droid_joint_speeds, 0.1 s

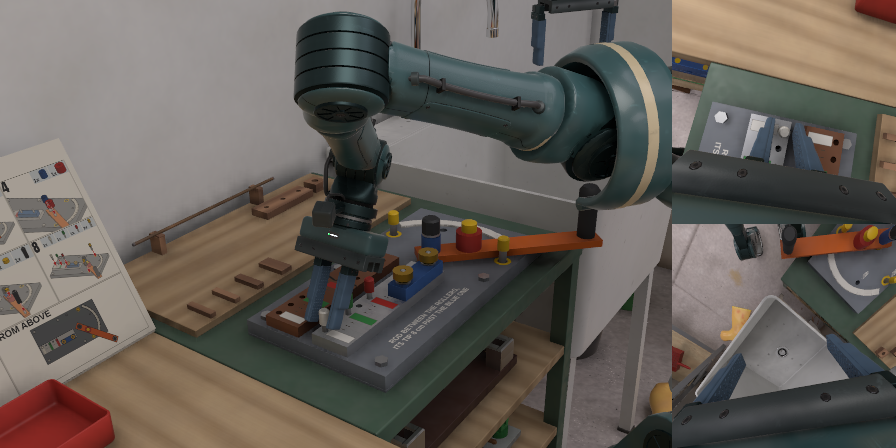R joints 116 9 -95 71 114 -97 63, 481 2 264, 0 0 -100, 0 100 0, 110. L joints 25 115 -58 131 76 -78 -23, 179 513 39, -28 37 -89, 79 61 0, 25. Torso joints 366. Base. Camera -681 700 581, 88 -21 -42, -26 -97 -5

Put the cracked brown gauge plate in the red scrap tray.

[0.00, 0.00, 0.00, -0.01, 0.00, 0.00, 0.00, 0.00, 0.11, 0.21, 0.16, 0.06, 0.26, -0.11, -0.17, 0.77, 0.000, 0.000, 0.000, 0.00]
